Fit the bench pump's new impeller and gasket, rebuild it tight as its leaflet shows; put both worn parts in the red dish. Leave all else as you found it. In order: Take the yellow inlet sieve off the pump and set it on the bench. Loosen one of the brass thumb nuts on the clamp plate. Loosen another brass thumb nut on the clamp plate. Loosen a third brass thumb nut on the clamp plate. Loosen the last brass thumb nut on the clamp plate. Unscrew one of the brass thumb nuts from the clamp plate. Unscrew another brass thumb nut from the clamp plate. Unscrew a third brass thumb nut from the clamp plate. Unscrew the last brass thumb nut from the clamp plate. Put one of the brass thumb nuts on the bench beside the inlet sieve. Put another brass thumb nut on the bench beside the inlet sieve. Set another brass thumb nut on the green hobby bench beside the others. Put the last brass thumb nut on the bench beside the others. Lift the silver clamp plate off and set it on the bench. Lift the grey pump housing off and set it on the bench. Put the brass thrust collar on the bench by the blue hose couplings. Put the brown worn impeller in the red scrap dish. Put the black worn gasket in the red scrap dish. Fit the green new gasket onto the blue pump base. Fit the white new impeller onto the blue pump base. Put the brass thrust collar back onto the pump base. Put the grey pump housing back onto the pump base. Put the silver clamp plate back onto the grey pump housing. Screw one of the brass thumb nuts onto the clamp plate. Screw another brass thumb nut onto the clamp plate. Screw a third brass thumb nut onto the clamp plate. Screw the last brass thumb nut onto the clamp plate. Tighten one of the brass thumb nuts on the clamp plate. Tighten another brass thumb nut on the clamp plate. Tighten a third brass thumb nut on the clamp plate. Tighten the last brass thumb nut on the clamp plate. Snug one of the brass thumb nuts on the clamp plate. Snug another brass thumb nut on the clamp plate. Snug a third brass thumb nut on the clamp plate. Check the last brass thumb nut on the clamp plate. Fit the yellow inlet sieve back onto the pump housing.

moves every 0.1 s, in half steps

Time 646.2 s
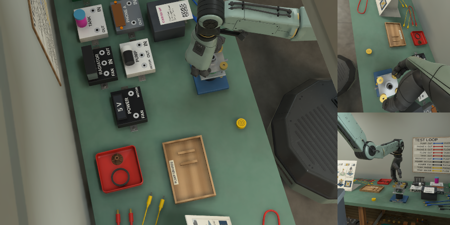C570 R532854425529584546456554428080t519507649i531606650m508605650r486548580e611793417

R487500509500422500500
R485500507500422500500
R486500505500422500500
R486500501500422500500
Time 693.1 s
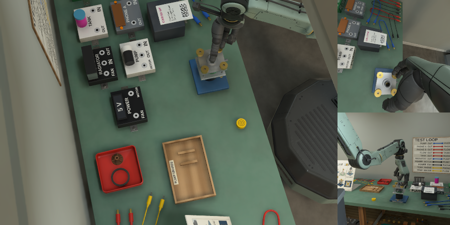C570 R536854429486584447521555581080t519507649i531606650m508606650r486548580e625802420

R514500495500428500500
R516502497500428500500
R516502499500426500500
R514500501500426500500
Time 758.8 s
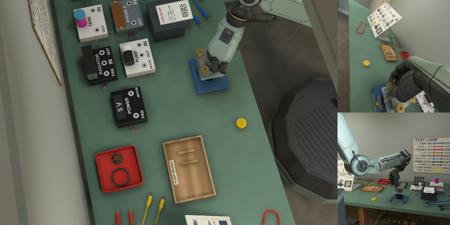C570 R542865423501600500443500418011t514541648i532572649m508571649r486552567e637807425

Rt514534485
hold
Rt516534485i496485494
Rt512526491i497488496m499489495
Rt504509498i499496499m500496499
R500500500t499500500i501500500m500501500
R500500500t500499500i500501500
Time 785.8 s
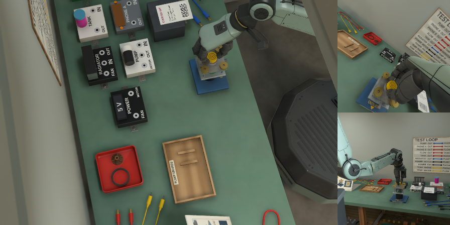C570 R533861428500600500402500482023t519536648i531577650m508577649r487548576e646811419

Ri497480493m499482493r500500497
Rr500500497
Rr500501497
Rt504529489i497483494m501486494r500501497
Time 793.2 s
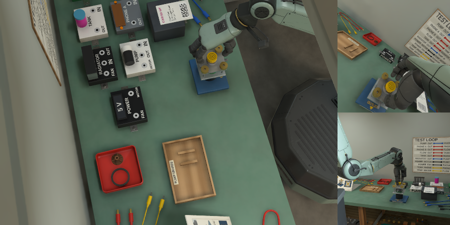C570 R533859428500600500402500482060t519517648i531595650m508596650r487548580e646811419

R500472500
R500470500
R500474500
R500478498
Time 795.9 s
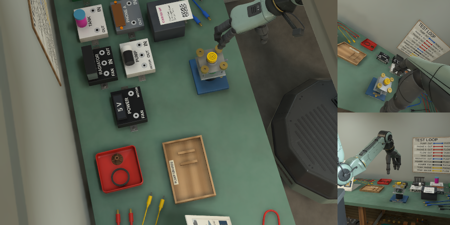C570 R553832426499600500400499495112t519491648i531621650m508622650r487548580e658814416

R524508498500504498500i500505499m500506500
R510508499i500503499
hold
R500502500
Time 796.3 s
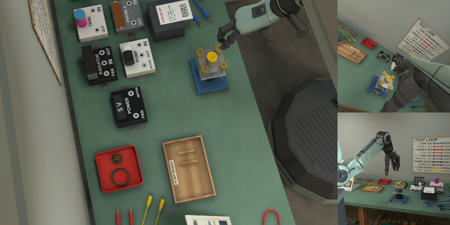C570 R556834426500600500400500497115t519487647i531624650m508626650r487548580e661814416

hold
hold
hold
hold
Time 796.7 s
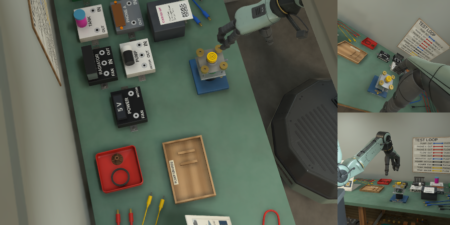C570 R556834425500600500400500496115t519487647i531624650m508626650r487548580e661814416

hold
hold
hold
hold
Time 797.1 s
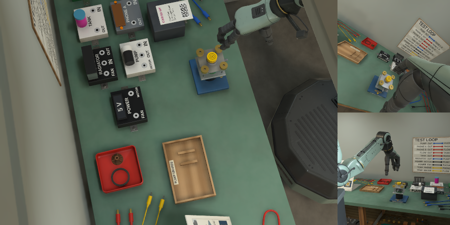C570 R556834425500600500400500496115t519487647i531624650m508626650r487548580e661814416

done
